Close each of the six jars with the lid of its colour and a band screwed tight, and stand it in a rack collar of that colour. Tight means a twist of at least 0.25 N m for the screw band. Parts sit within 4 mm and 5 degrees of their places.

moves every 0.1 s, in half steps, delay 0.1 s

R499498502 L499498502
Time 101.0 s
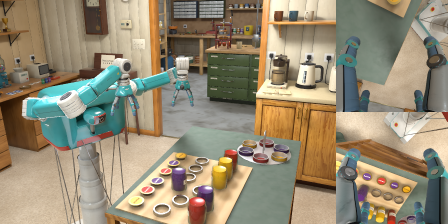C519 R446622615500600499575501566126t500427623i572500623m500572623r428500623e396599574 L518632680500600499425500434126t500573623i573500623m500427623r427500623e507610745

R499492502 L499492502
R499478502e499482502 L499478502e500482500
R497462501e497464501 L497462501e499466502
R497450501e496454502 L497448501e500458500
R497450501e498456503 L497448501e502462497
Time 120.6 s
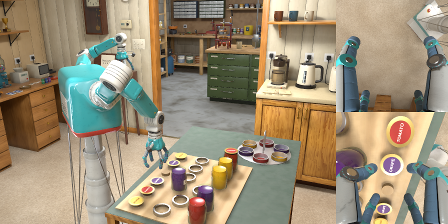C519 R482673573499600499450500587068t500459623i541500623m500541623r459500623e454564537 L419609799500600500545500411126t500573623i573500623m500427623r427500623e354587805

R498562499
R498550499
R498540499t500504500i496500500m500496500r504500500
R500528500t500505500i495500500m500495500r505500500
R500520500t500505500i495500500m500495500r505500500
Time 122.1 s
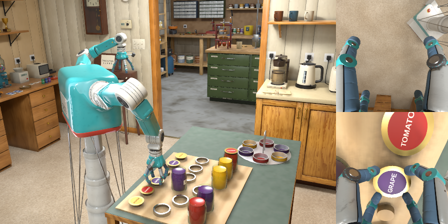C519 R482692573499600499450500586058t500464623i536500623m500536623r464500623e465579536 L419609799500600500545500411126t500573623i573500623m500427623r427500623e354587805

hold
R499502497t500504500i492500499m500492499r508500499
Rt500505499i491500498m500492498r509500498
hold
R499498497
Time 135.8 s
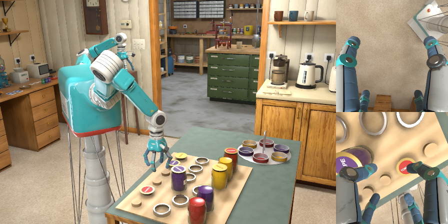C519 R482666556499600498406499533069t500459623i541500623m500541623r459500624e444553541 L419609799500600500545500411126t500573623i573500623m500427623r427500623e354587805

R458554497502518501500
R480542498500514500500
R494522499500508500500
R498506499
hold
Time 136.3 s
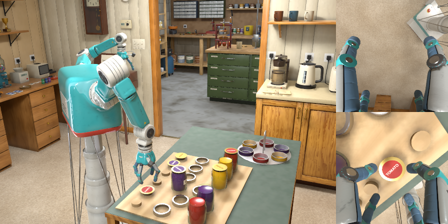C519 R472678555499600499412499547069t500459623i541500623m500541623r459500624e450558539 L419609799500600500545500411126t500573623i573500623m500427623r427500623e354587805

hold
R498516499
R498538499498500499500
R498548499
R500546500t500504500i496500500m500496500r504500500
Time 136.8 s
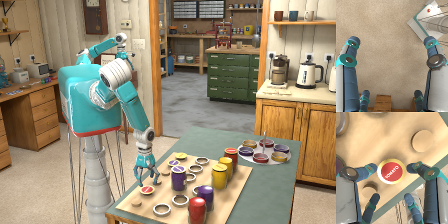C519 R472683555499600499412499547069t500459623i541500623m500541623r459500624e452562538 L419609799500600500545500411126t500573623i573500623m500427623r427500623e354587805

R499536502t500505500i495500500m500495500r505500500
R499524502t500505500i495500500m500495500r505500500
R498512499t500505500i495500500m500495500r506500500
R498504499t500505500i495500500m500495500r506500500
Rt500503499i496500499m500496499r505500499
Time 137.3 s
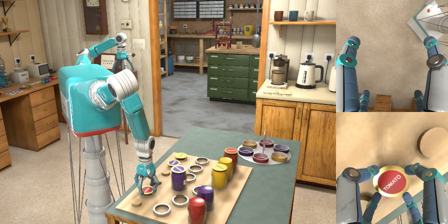C519 R472692555499600499412500547061t500463623i537500623m500537623r463500624e458570536 L419609799500600500545500411126t500573623i573500623m500427623r427500623e354587805

R498502499t500506499i491500498m500490498r510500498
Rt500506498r510500497
hold
Rr508500498
R501502498t500505499i492500498m500491498r509500498
R501500498i491500498m500491498r509500498
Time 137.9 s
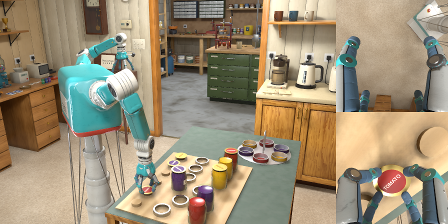C519 R472692555499600499412500547052t500468622i533500622m500534622r467500622e458570536 L419609799500600500545500411126t500573623i573500623m500427623r427500623e354587805

hold
hold
R507478492
R514454483
R530438469e465452510
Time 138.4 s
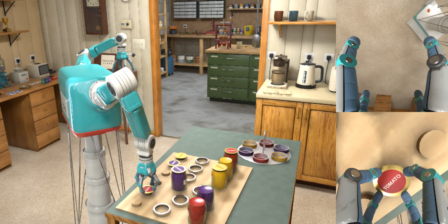C519 R473687553499600499412500547051t500468622i533500622m500532622r467500622e455566537 L419609799500600500545500411126t500573623i573500623m500427623r427500623e354587805

R545434454
R560436440
R568442433
R570448434503508499500
R570454434501518498500
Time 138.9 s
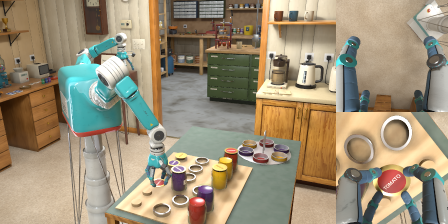C519 R487673539499600499412500548051t500468622i533500622m500532622r467500622e449559538 L419609799500600500545500411126t500573623i573500623m500427623r427500623e354586805

R572458435500526500500
R575458437500532500500
R580458437500534500500
R581458438500534500500
R579458439500534500500
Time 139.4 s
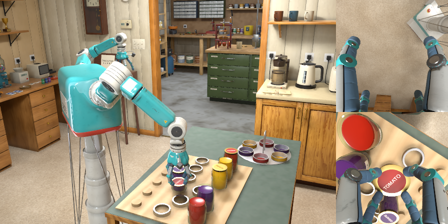C519 R508662522499600499428500569051t500468622i533500623m500532622r467500622e452564537 L419609799500600500545500411126t500573623i573500623m500427623r427500623e354586805

R575460442499536497500
R560468451498532499500
R542476467500524500500
R522486482498512499500
R506494494498504499500
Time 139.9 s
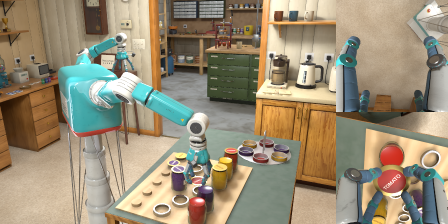C519 R524654510499600500450500586051t500468622i533500623m500532622r467500622e463574536 L419609799500600500545500411126t500573623i573500623m500427623r427500623e354586805

hold
hold
R494512490
R489528480
R488544477
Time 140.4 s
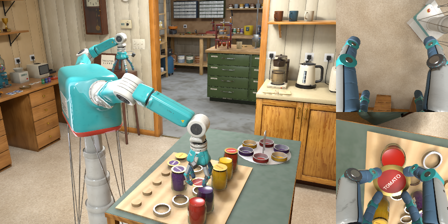C519 R524657508499600499450500587051t500468622i533500622m500532622r467500622e464574537 L419609799500600500545500411126t500573623i573500623m500427623r427500623e354586805

R489554480
R493552489
R497542494
R500530500
R500520500i491500498r508500498
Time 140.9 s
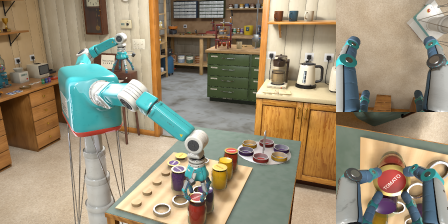C519 R522670505499600499450500586051t500468622i533500623m500532622r467500622e468582537 L419609799500600500545500411126t500573623i573500623m500427623r427500623e354586805

R498508499t500501500i495500499m500496499r504500499
Rt500495501i503500501m500503501r497500501
Rt500491501i508500501m500509501r492500501
Rt500490501i509500501m500510501r490500501
R500500500t500492501i509500501m500510501r490500501
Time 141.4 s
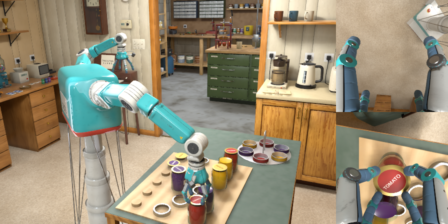C519 R522671505499600499450501587060t500463623i537500623m500536623r464500623e468582537 L419609799500600500545500411126t500573623i573500623m500427623r427500623e354586805

Rt500497500i505500500m500505500r495500500
R499492502i501500500m500501500r499500500
R496474502
R491454504500502500500
R472446512501508503500
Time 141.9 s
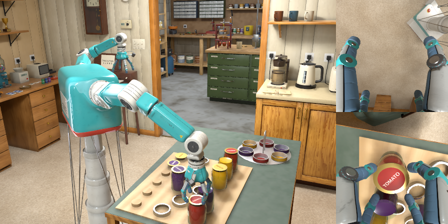C519 R522669505499600499450501587071t500458623i542500624m500542623r458500623e467581537 L419609799500600500545500411126t500573623i573500623m500427623r427500623e354586805

R455452523501514503500t500496500i504500500m500504500r496500500
R435476532500520500500t500494500i506500500m500506500r494500500
R419502541500524500500
R412522544500528500500
R413534543500528500500
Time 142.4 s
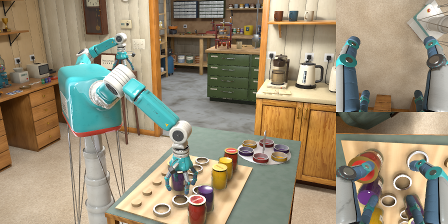C519 R506663513498600499466501594081t500453623i547500624m500547623r453500623e456566536 L419609799500600500545500411126t500573623i573500623m500427623r427500623e354586805

R423550539502528501500
R438558531502526501500
R461554519502522501500
R482542508500518500500
R494522503500510500500
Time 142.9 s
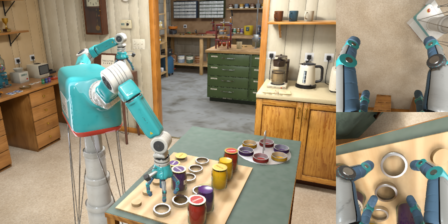C519 R490677521498600499489500599082t500452623i548500624m500548623r452500623e453563537 L419609799500600500545500411126t500573623i573500623m500427623r427500623e354586805

hold
R500498500
hold
R500500500
R498512499
R497528498
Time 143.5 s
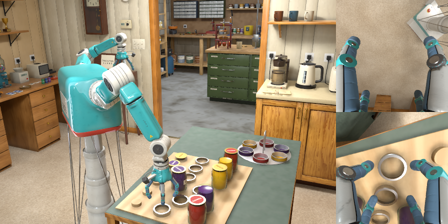C519 R489679522498600499491500600082t500452623i548500624m500548623r452500623e454565537 L419609799500600500545500411126t500573623i573500623m500427623r427500623e354586805

R494542499
R495548497
R498544499
R500536500t500505500i496500500m500496500r504500500
R498526499m500495500r505500500
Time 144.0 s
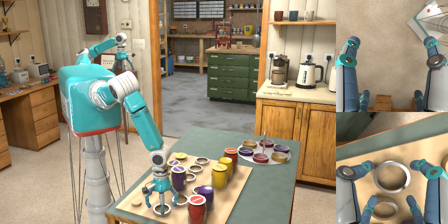C519 R488690521498600500491500600082t500452623i548500624m500548623r452500623e459572535 L419609799500600500545500411126t500573623i573500623m500427623r427500623e354586805

R498518499t500505500
R500508500t500505500i495500500m500495500r505500500
R500500500t500505500m500495500r505500500
Rt500505500i495500500m500495500r505500500
Rt500499500i495500500m500500499r501500500
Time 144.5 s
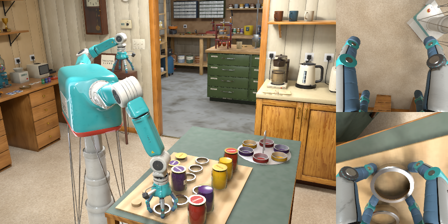C519 R488695521498600499491500600070t500459623i542500624m500543623r458500623e462576535 L419609799500600500545500411126t500573623i573500623m500427623r427500623e354586805

R500494500t500506499i490500498m500490498r509500498
R500474500499500497500t500518495i475500493m500474493r526500493
R501450503499498497500t500529490i462500484m500460485r540500484
R503424511500482500500t500530489i460500482m500459483r542500482
R505406519500464500500
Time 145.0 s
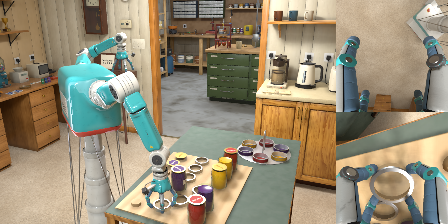C519 R489688522499600499489501599066t500461623i539500623m500540623r460500623e459572535 L419609799500600500545500411126t500573623i573500623m500427623r427500623e354586805

R513404530500446500500
R520414546502434501500
R525434561502430501500
R533454572500428500500
R539472585500428500500
